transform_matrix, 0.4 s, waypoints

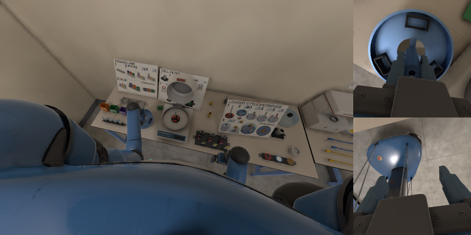R 236 -223 221, 0 0 -100, -5 -100 0, 94. L 480 381 121, 23 10 -97, 40 -92 0, 28. Base. Camera 94 14 954, 46 10 -88, 20 -98 0
right matrix: 0.999 -0.052 -0.001 0.236 -0.052 -0.999 0.000 -0.223 -0.001 0.000 -1.000 0.221; gripper: 0.094
left matrix: 0.888 0.398 0.229 0.480 0.387 -0.917 0.096 0.381 0.248 0.004 -0.969 0.121; gripper: 0.028
base: 0.000 0.000 0.000

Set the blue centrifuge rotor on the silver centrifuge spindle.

right matrix: 0.999 -0.052 0.000 0.236 -0.052 -0.999 0.001 -0.223 0.000 -0.001 -1.000 0.221
left matrix: 0.905 0.358 0.230 0.485 0.348 -0.934 0.084 0.356 0.245 0.004 -0.969 0.190; gripper: 0.000
